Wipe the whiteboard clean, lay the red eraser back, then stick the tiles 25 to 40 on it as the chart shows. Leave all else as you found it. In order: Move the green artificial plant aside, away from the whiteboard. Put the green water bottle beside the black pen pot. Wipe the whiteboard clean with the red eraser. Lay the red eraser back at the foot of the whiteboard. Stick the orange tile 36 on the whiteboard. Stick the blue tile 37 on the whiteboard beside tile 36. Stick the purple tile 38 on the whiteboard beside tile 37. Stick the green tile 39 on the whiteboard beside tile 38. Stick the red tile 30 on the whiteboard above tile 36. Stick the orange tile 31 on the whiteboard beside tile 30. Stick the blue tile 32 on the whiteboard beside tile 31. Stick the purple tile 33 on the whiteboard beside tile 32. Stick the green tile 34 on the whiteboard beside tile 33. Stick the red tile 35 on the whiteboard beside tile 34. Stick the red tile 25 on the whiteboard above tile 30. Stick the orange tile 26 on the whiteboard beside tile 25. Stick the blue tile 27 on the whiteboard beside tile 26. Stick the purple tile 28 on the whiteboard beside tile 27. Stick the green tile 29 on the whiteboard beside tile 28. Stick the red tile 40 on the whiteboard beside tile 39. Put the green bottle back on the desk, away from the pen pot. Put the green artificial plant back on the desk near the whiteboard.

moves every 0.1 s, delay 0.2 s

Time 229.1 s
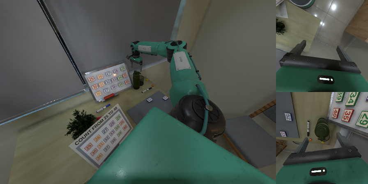C545 R493620448500600500418499558100e553548378 L337545200500600500438500422110e387516125 E450545

R500527500500499500500
R501531499
R500530499
R500525499
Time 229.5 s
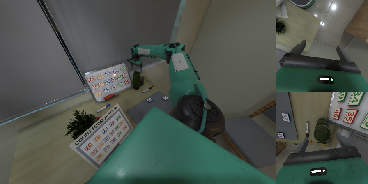C545 R493630448500600500418500557100e551553378 L337545200500600500438500422110e387516125 E450545

R500519498500500500484e491507501
R501511499e493503500
R501504499
hold
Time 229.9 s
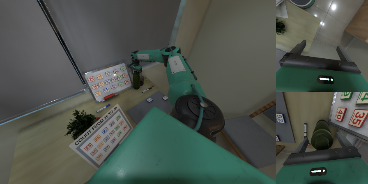C545 R493640448500600500418500557086e548555378 L337544200500600500438500422110e387516125 E450545

hold
R500499499500500500471
hold
hold
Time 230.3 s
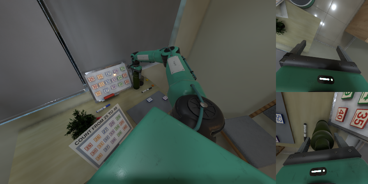C545 R493641448500600500418500557074e548556378 L337544200500600500438500422110e387516125 E450545

R501499499
hold
hold
hold
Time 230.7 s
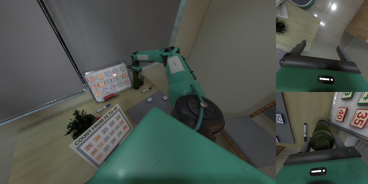C545 R493641448500600500418500557072e548556378 L337544200500600500438500422110e387516125 E450545

R501499498
hold
R502499497
R503499496
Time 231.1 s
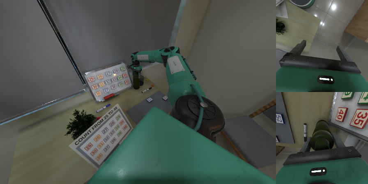C545 R493641448500600500418500557072e548556378 L337544200500600500438500422110e387516125 E450545

R504499495
R505496493
R506492492
R505483491500499500500
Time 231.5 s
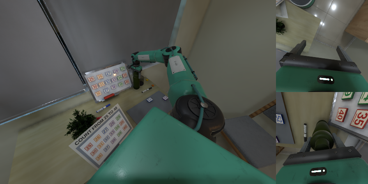C545 R494641446500600500418499557072e551555378 L337544200500600500438500422110e387516125 E450545

R504475486501497501500
R500475475501491501500
R496481464500484500500
R492490457499479500500
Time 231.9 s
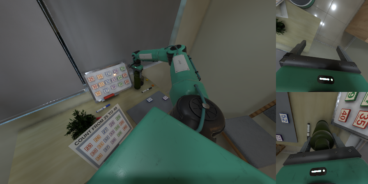C545 R496635441500600501416500554072e560551376 L337544199500600499438499422110e387516124 E450545

R490496453499476500500
R490501456499477500500
R492505463500481500500e506500498
R495510476500488500500e500500500
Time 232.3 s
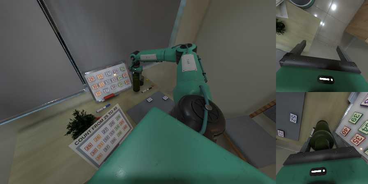C545 R493632423500600501403500524072e569551374 L337544200500600499438500422110e387516125 E450545

R498513488500494500500e495502502
R500513495e494501502
R500510498
R500504499
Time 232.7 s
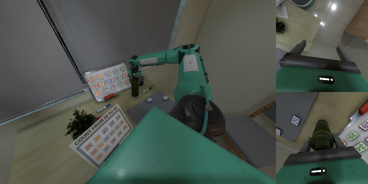C545 R491638415500600501400500509072e569551374 L337544200500600500438500422110e387516125 E450545

R501502499
R501500499
R501502499500500500524
hold
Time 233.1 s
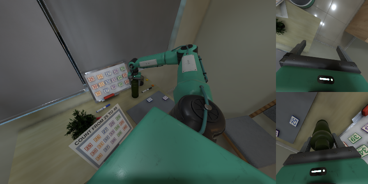C545 R491641415500600501400500509072e568552374 L337544200500600500438500422110e387516125 E450545

hold
hold
hold
hold
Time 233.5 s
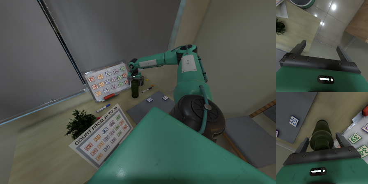C545 R491642415500600500400500509096e568552374 L337544200500600500438500422110e387516125 E450545

hold
hold
hold
R500495499
